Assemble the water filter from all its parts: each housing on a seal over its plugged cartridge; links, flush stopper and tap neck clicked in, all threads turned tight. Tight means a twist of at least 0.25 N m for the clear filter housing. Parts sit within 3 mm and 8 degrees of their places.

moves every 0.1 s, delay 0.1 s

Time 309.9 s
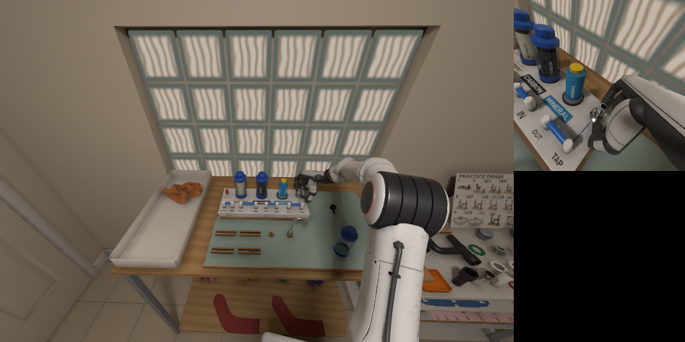C536 R554660419470595494468496595024t524537655i523598657m509564589r486561580l469559572e561558303

Ri500499500m500499508r500497509l502496506
Rt500499500m500500509r500500506l501498507
R500497499m500499507r500500504
R500487499m500499507r500500503l500500505
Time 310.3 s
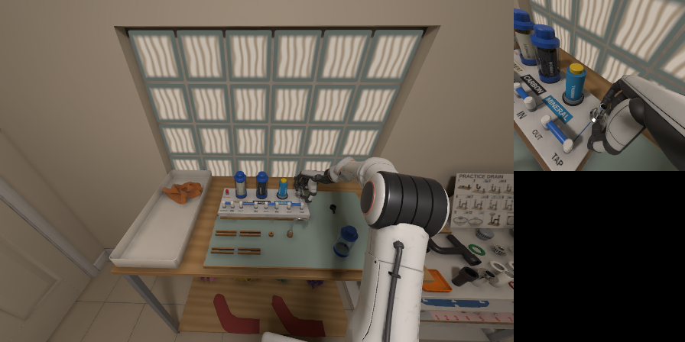C536 R554660419470595494468496595026t523534655i523600657m509563598r486558587l470556579e561558303

R500474499r500500503l500500502
R500462499r500500503l501500503
R500457500r500500503l501500502
R500465500
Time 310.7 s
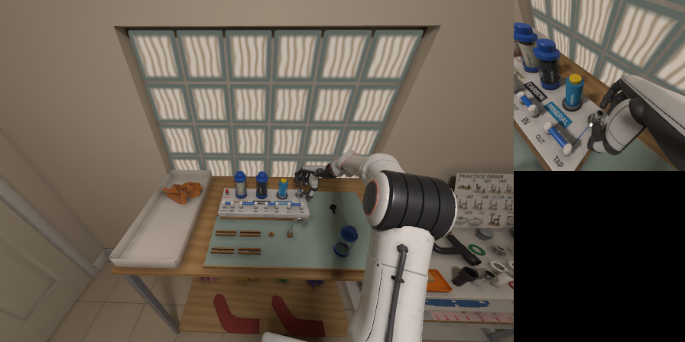C536 R554650419470595494469496595026t523534655i523599657m509562605r486558591l469556583e560555300

R500480499r500499502
R500491499
hold
hold
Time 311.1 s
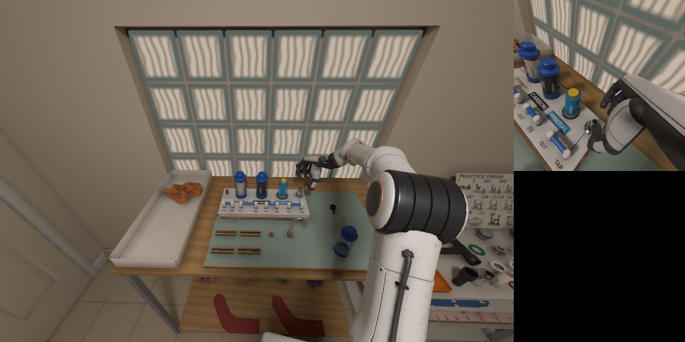C536 R554640419470595494469496595026t523534655i523599657m509562605r486557594l470556585e559553298

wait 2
Rt500497504i499504506
Rt500486516i497518517
Rt502467522i498536520
Rt501460516i500541512
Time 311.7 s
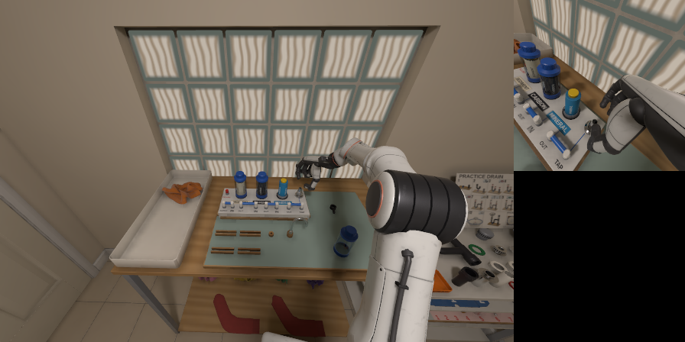C536 R554640419470595494468496595029t523532657i523602661m509562605r486557594l470556585e559553298

Rt499465505i501526503
Rt497481499i501512498
hold
hold
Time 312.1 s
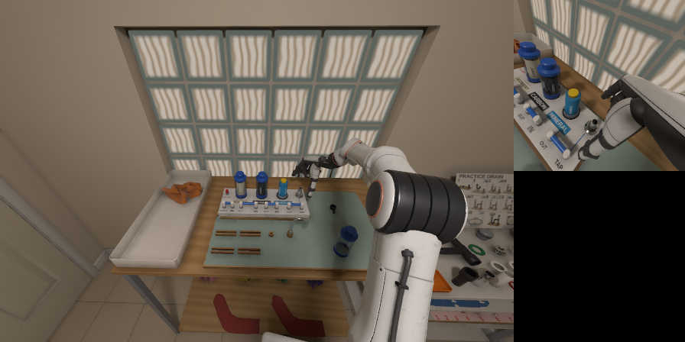C536 R554640419470595494468496595097t523487676i521646677m509562605r486557594l470556585e559553298

hold
hold
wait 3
R503492498t500506502i500501500
R506486497500501500500t500513503i500494502m500500499r500500498l500500499
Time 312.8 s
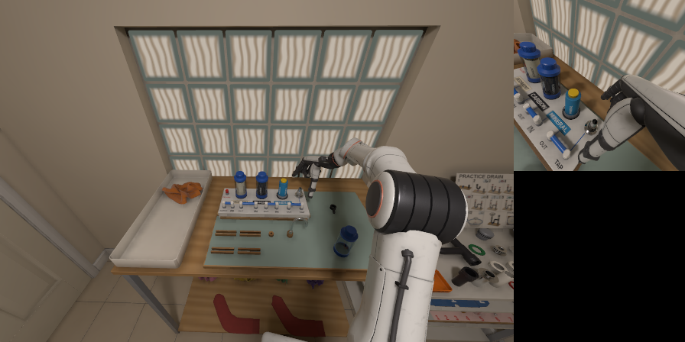C536 R554640419470595494468496595097t522485675i522643678m509562605r486557594l470556585e559553298

R507488496500507499500t500506501i499500500m500500501r499500500l500499500
R506496496500513498500t500506501i500494501m500500499r500500499l500500499
R507500495499516498500t500517502i500482503m500500496r500501497l501501497
R509502494499517497500t499502499i500498499m500500501r500500501l501500500
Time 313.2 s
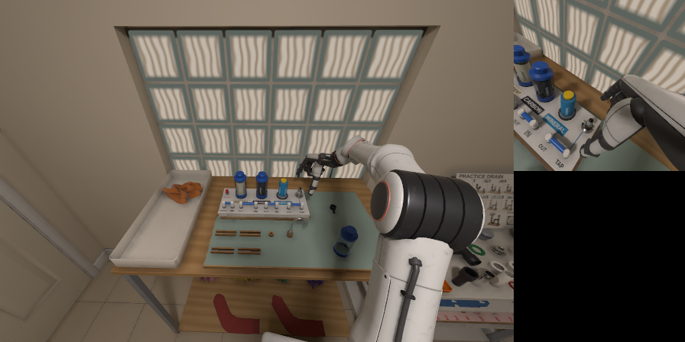C536 R557636418471596497482497598085t522495677i521638679m509562605r486557593l470555584e558550294

R509503494499516497500i500502498m500500502
R509504494499516497500t500493498m500500503
R510504494499516496500t500500499i500499499l500500501
R510504494499516496500t500511501i500490501m500500498r500501498l500501499
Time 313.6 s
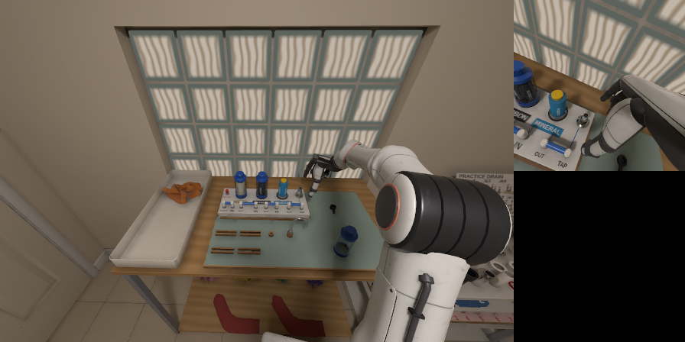C536 R562638416474597503507499600081t521497677i521636678m509562606r486557594l470555584e555546287

R510504494499516497500t500501500i500497500m500499500r500501500l500501500
R509504494499516497500t500504500i500495500m500499500r500500501l501500500
R509504494499515496500t500502500i500497500m500500501r500500501l500499500
R509504495499515496500t501516501i501484501m500500496r500500497l500500497
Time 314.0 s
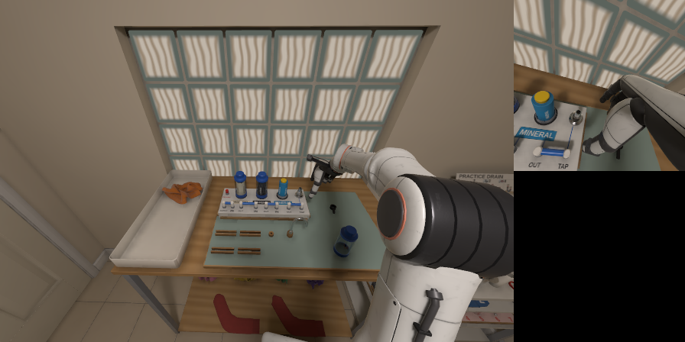C536 R566640414479597507532500595072t521503677i521629678m509561605r486557594l470556585e552544283

R509504495499515497500t500501500i500497500m500501500r500500499l500500501
R509504495499516497500t500501499i500498499m500500501r500500501l500500501
R509504494499516496500t499498499i499502499
R509504494499516496500i500496500r500500501
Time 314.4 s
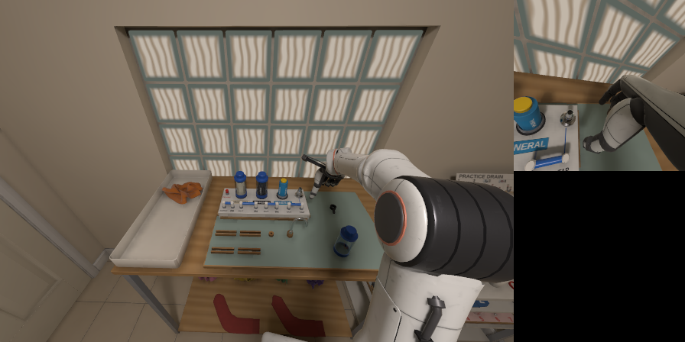C536 R571643413485598511554499584064t522508677i521623678m509562605r486557593l469555585e550543281

R510504495498516497500t500504500l501500500
R510505495497516498500t500505500i500495500
R510505495497516498500
R511504495497516498500t500504500i500496500
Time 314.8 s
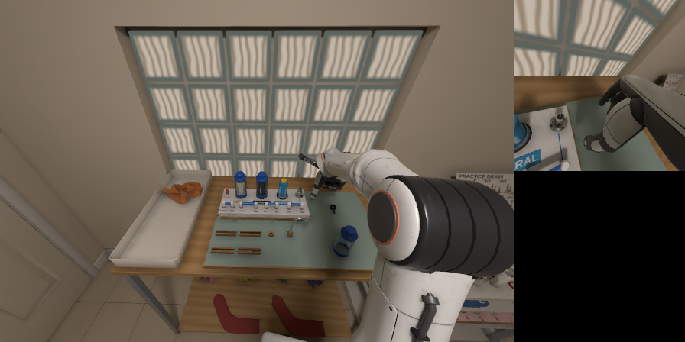C536 R576645411490599512573499569056t521512677i521618678m509562606r486557594l470555585e548543282

R511504496497516498500t500504500i500496500
R511505496496516499500t500504500i500495500
R511504495496516499500t500504500i500496500
R511505495497516499500t500504500i500495500
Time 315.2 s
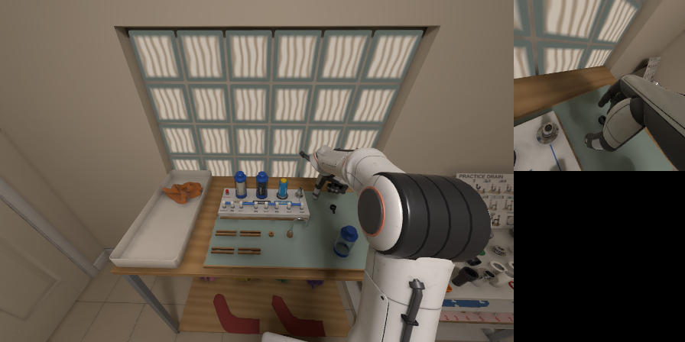C536 R581647409494599509587501549049t521517677i521613678m509562606r486557594l470555585e548545286

R510504495497516498500t500504500i500496500
R510505496496516498500t500504500i500495500
R510505496497516499500t500504500i500496500
R511505496497516499500t500505500i500495500
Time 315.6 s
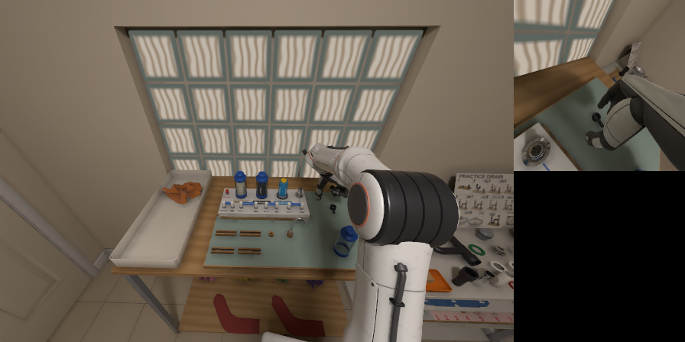C536 R585649408497600507597501526042t521522677i521607678m509562606r486557594l470555585e548548292

R511504495497516499500t500505500i500496500
R511504496496516499500t500505500i500495500
R511504496496516499500t500505500i500496500
R510505496497516499500t500505500i500496500
